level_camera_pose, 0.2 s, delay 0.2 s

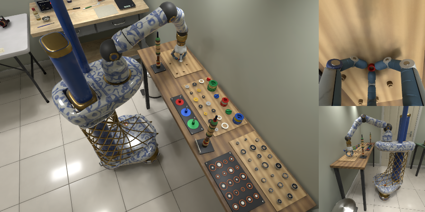R 140 976 1144, -1 100 0, 91 1 -42, 19, tips 0 -21 130, 14 8 128, -14 8 128. Base. Camera 1760, -1 81 59, 100 1 0
R535744536499600500591501458019t500500500i500500500m500500500 B500500500

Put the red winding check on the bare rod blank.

R535743536499600500591501458011t500504502i497498503m503499502
